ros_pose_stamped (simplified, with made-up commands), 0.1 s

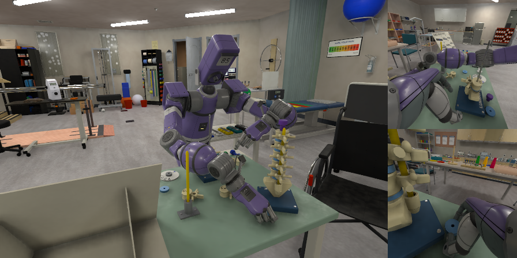R 729 -100 -4, -5 45 -89, 99 12 0, 20, tips 17 22 106, 17 70 107, 6 44 69, -10 41 61. L 472 -22 151, -50 -28 -82, -49 87 0, 34, tips 15 -13 124, 15 -80 126, 6 -44 74, -10 -41 66. Base. Camera 1179 -527 473, -89 36 -28, 38 92 -2
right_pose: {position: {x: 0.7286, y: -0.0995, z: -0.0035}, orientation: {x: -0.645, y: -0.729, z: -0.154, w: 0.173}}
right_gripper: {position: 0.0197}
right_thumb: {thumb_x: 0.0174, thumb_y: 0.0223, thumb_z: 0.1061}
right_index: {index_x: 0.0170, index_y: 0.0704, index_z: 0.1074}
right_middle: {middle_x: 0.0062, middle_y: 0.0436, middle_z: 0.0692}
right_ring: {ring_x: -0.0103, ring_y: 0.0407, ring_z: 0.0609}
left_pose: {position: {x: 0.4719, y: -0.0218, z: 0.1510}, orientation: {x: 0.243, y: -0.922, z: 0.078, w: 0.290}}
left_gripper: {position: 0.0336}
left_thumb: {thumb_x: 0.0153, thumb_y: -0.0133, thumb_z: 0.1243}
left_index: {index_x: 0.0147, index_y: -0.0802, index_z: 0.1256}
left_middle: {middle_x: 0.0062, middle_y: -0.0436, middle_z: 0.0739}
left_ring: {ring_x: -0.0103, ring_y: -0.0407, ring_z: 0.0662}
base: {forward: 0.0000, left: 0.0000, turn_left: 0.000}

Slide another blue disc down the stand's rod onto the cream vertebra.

right_pose: {position: {x: 0.7277, y: -0.1000, z: 0.0030}, orientation: {x: -0.644, y: -0.729, z: -0.153, w: 0.172}}
right_gripper: {position: 0.0048}
right_thumb: {thumb_x: 0.0165, thumb_y: 0.0251, thumb_z: 0.1058}
right_index: {index_x: 0.0178, index_y: 0.0651, index_z: 0.1060}
right_middle: {middle_x: 0.0062, middle_y: 0.0436, middle_z: 0.0665}
right_ring: {ring_x: -0.0103, ring_y: 0.0412, ring_z: 0.0583}
left_pose: {position: {x: 0.4721, y: -0.0219, z: 0.1509}, orientation: {x: 0.243, y: -0.922, z: 0.078, w: 0.290}}
left_gripper: {position: 0.0339}
left_thumb: {thumb_x: 0.0152, thumb_y: -0.0129, thumb_z: 0.1243}
left_index: {index_x: 0.0147, index_y: -0.0795, index_z: 0.1256}
left_middle: {middle_x: 0.0062, middle_y: -0.0436, middle_z: 0.0740}
left_ring: {ring_x: -0.0103, ring_y: -0.0407, ring_z: 0.0663}
